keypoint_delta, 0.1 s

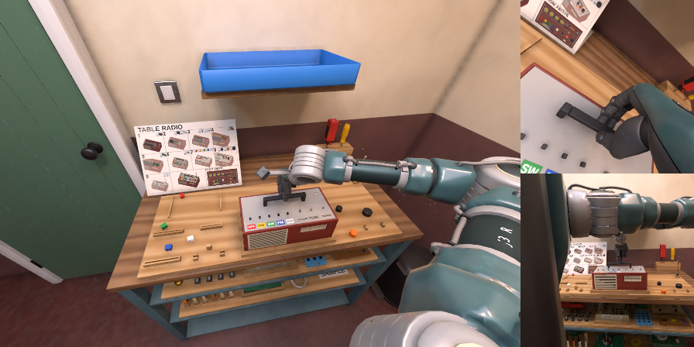R 79 462 439, 0 100 -3, -14 3 99, 7, tips 15 35 124, 24 57 124, 6 57 124, -10 43 56, -22 42 51. Base. Head -31 40. Camera 630, 0 64 77, 100 0 0

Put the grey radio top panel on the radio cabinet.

R499495500500501507502500493t509549466i495476487m498476486r500500500l501499501 B500500500
